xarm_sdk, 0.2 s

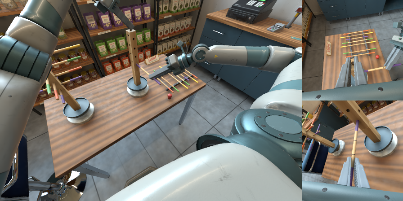R 549 -285 1007, 47 66 -58, 11 -70 -71, 9. L 717 -256 1211, 6 -64 -77, -100 -10 0, 9. Base. Camera 121 -40 1422, 54 -30 -79, -49 -87 0
right.set_servo_cartesian([548.5, -284.9, 1006.7, -129.3, -23.6, -17.1])
right.set_gripper_position(62)
left.set_servo_cartesian([717.4, -256.3, 1210.9, -179.8, -39.7, -84.6])
left.set_gripper_position(59)
base.move(0.0, 0.0, 0.0)

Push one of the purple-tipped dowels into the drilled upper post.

right.set_servo_cartesian([568.4, -281.9, 1006.6, -129.4, -23.6, -17.1])
right.set_gripper_position(58)
left.set_servo_cartesian([717.4, -256.3, 1210.8, -179.7, -39.7, -84.6])
left.set_gripper_position(0)
